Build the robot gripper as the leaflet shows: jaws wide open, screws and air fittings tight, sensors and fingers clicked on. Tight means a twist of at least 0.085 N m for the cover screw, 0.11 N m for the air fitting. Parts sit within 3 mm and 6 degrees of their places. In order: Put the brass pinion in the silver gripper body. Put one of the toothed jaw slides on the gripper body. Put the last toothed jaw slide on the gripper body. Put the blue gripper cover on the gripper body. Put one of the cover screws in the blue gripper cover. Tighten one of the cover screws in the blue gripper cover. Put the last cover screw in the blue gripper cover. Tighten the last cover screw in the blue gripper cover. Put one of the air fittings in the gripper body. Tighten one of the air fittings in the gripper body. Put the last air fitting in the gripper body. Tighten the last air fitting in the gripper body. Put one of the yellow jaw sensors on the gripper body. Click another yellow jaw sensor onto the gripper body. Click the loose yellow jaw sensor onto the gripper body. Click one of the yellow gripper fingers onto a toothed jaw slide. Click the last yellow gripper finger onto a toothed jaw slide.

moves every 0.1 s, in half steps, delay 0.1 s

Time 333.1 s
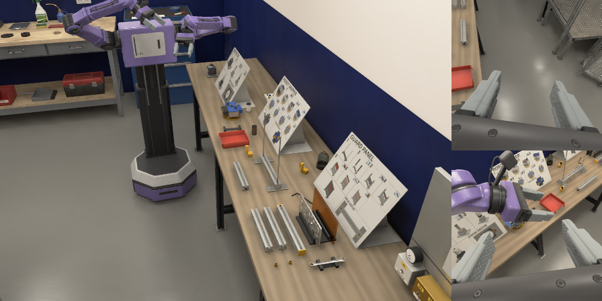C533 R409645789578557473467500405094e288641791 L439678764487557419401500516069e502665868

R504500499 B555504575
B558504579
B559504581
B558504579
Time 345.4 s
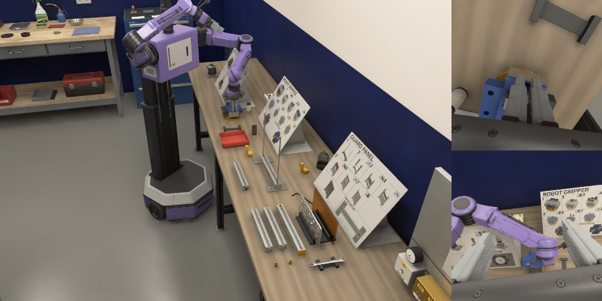C533 R488646776579557523527500404094e388641709 L506765771500600500403500476009e526690850

L486502504500664500500e501470494
L488502508501668502500e500474493
L489502509501668502500
L492502513501668502500
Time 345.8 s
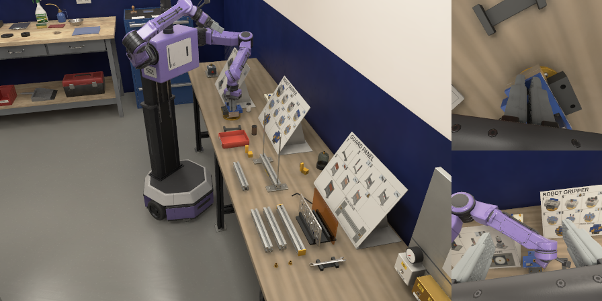C533 R488646776579557523527500404094e388641709 L504765772500600500412500548009e526685849

L494502513501668502500
L497502514501660502500
L499502510501618502500
L499502506500562500510
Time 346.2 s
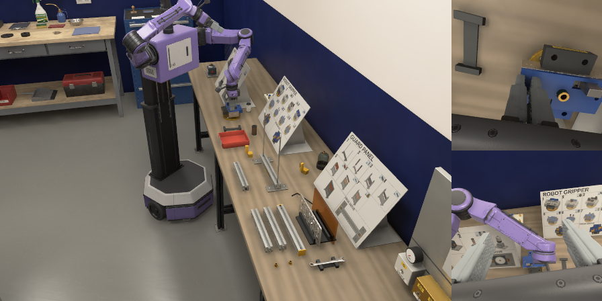C533 R488646776579557523527500404094e388641709 L503765773500600500483500598009e526680848

L499502498500480500506
L500502493500412500500e503522501
L502500489500366500500
L504498488500344500500
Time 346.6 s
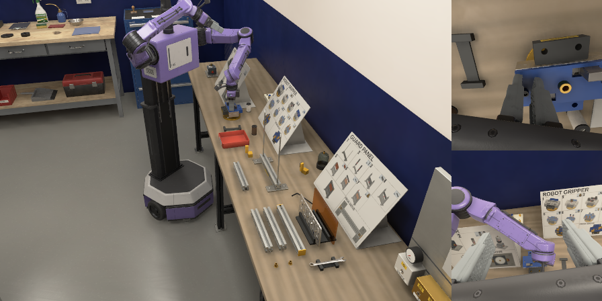C533 R488646776579557523527500404094e388641709 L503766774500600500504500600015e526679848

L507500488500336500500
L508500490500332500500
L512498492500332500500e500536507
L513498494500332500500
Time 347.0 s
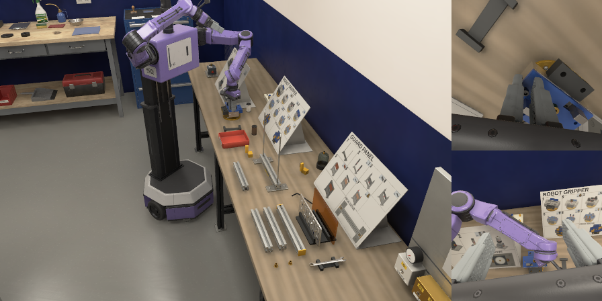C533 R488646776579557523527500404094e387641708 L504765772500600500428500570015e526684848

L513500498500332500500
L514500500500340500500
L510500501500382500500
L506500501500438500485
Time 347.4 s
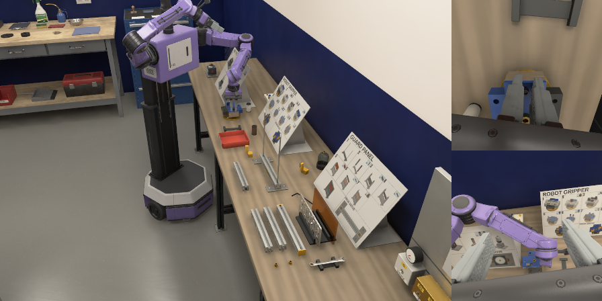C533 R488646776579557523527500404094e388641709 L505765771499600500400499499015e526689850

L499500498500520500500
L493500500502588499500
L488500501502634499500e501474490
L487500502500656500500e499476488
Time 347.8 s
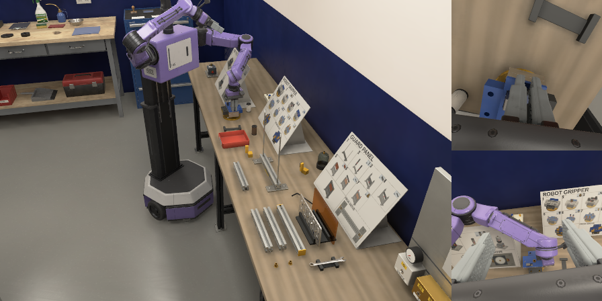C533 R488646776579557523527500404094e388641709 L506765771499600500403499477008e526689850

L486500504500664500500
L488500508500666500500
L489500509500668500500
L492500513500668500500
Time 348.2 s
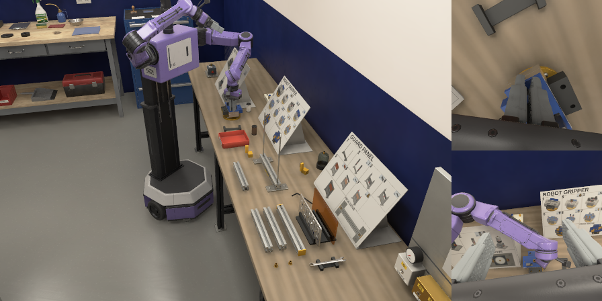C533 R488646776579557523527500404094e388641709 L504765772500600500418500558008e526685848

L494500513501668502500
L497500514501660502500
L499500510501618502500
L499500506500562500510e500496500
